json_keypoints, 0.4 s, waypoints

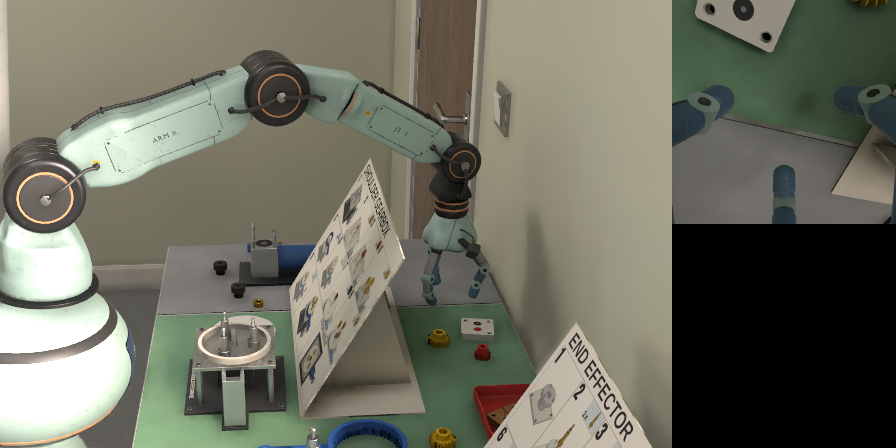R 652 -65 51, 0 0 -100, -83 55 0, 75, tips 0 -46 146, 39 23 147, -39 23 147. Base. Camera -162 -1460 878, 36 84 -40, 92 -39 0
{"arm": {"points": [652.3, -65.0, 170.5, 692.0, -91.0, 50.5, 612.8, -38.7, 50.5], "thumb": [0.0, -45.5, 146.4], "index": [39.1, 22.9, 146.8], "middle": [-39.4, 22.9, 147.0]}, "base": [0.0, 0.0, 0.000]}

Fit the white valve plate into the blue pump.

{"arm": {"points": [645.4, -70.2, 187.0, 679.1, -110.9, 69.1, 627.2, -30.8, 65.3], "thumb": [0.0, -45.7, 146.4], "index": [38.9, 22.4, 146.9], "middle": [-38.8, 23.0, 147.0]}, "base": [-0.1, 0.2, 0.000]}
